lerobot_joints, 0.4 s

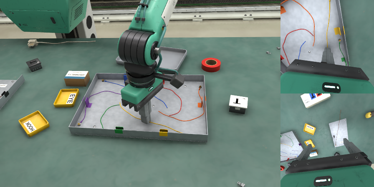R joints 109 1 -88 74 -72 97 -105, 567 113 219, 0 0 -100, 0 -100 0, 110. L joints -36 119 11 97 112 -61 81, 530 543 14, 1 1 -100, 92 -38 0, 0. Torso joints 536. Camera 1012 694 490, -75 -25 -61, -25 96 -8
{"right_j1.pos": 109.1, "right_j2.pos": 1.0, "right_j3.pos": -88.0, "right_j4.pos": 74.3, "right_j5.pos": -72.2, "right_j6.pos": 97.2, "right_j7.pos": -105.2, "right_grip.pos": 100, "left_j1.pos": -35.5, "left_j2.pos": 119.5, "left_j3.pos": 10.9, "left_j4.pos": 97.1, "left_j5.pos": 112.4, "left_j6.pos": -60.8, "left_j7.pos": 80.9, "left_grip.pos": 0, "t1.pos": 535.8}

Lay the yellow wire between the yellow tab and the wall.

{"right_j1.pos": 109.1, "right_j2.pos": 1.1, "right_j3.pos": -88.0, "right_j4.pos": 74.3, "right_j5.pos": -72.2, "right_j6.pos": 97.2, "right_j7.pos": -105.2, "right_grip.pos": 100, "left_j1.pos": -34.5, "left_j2.pos": 120.2, "left_j3.pos": 14.5, "left_j4.pos": 92.9, "left_j5.pos": 115.0, "left_j6.pos": -66.6, "left_j7.pos": 68.3, "left_grip.pos": 0, "t1.pos": 535.8}
